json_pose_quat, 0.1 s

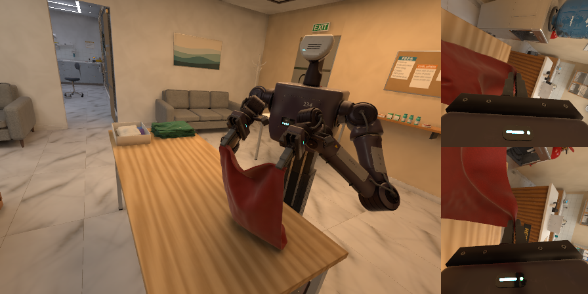R 482 -113 1156, 79 0 -62, 62 0 79, 4. L 483 105 1156, 78 0 -62, 62 -1 78, 4. Base. Camera 1056 315 1423, -74 -57 -36, -64 76 11
{"right": {"position": [0.482, -0.113, 1.156], "rotation": [0.310, 0.636, 0.635, 0.310], "gripper": 0.004}, "left": {"position": [0.483, 0.105, 1.156], "rotation": [0.308, 0.639, 0.633, 0.308], "gripper": 0.004}, "base": [0.000, 0.000, 0.000]}

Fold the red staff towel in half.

{"right": {"position": [0.482, -0.113, 1.158], "rotation": [0.312, 0.636, 0.634, 0.311], "gripper": 0.001}, "left": {"position": [0.483, 0.105, 1.158], "rotation": [0.310, 0.638, 0.633, 0.309], "gripper": 0.001}}
